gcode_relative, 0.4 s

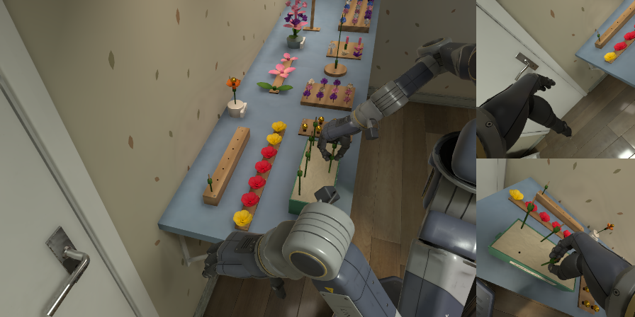R 382 -102 129, 0 0 -100, 97 25 0, 9, tips 15 34 125, 23 59 125, 6 57 125, -10 40 65, -21 39 58. L 334 421 303, 0 0 -100, -100 0 0, 96, tips 15 12 123, 21 -106 124, 4 -106 125, -13 -107 122, -28 -104 102. Base. Camera 148 676 872, 43 -59 -69, -84 -54 -6

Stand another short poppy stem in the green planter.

T1 G91 G1 X0.2 Y0.1 Z-15.0 A0.0 B0.0 C0.0 S6.9
